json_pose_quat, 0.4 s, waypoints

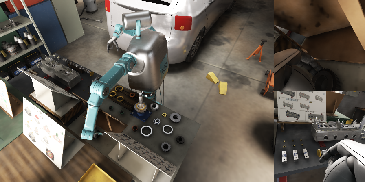R 400 -70 218, -32 38 -87, 77 64 0, 54, tips 15 0 124, 15 94 125, 6 44 74. L 148 661 23, 0 0 -100, -69 73 0, 60, tips 15 -10 125, 24 -84 125, 6 -85 125. Base. Camera -415 1036 1105, 32 -60 -74, -90 -42 -4
{"right": {"position": [0.400, -0.070, 0.218], "rotation": [0.233, -0.409, -0.876, -0.106], "gripper": 0.054, "thumb": [0.015, 0.000, 0.124], "index": [0.015, 0.094, 0.125], "middle": [0.006, 0.044, 0.074]}, "left": {"position": [0.148, 0.661, 0.023], "rotation": [0.001, 0.369, -0.929, 0.001], "gripper": 0.060, "thumb": [0.015, -0.010, 0.125], "index": [0.024, -0.084, 0.125], "middle": [0.006, -0.085, 0.125]}, "base": [0.000, 0.000, 0.000]}

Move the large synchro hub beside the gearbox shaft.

{"right": {"position": [0.400, -0.070, 0.224], "gripper": 0.053, "index": [0.015, 0.093, 0.125], "middle": [0.006, 0.043, 0.074]}, "left": {"position": [0.151, 0.669, 0.149], "gripper": 0.045, "thumb": [0.018, -0.052, 0.113], "index": [0.022, -0.062, 0.123], "middle": [0.005, -0.063, 0.120]}}
